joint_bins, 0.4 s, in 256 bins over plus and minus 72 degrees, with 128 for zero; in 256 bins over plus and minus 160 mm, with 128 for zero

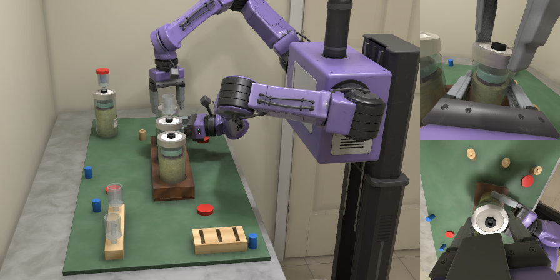R joints 143 33 39 103 -26 -83 135, 492 -187 173, 0 0 -100, -93 -36 0, 74. L joints 98 -17 58 93 -134 -106 -22, 495 -190 105, 96 -25 -10, -25 -97 0, 73. Torso joints 677. Base. Camera 584 1337 735, -13 -91 -40, -99 14 1

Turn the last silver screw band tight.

128 128 128 128 128 128 129 176 128 128 128 128 128 128 128 172 128 128 128 128
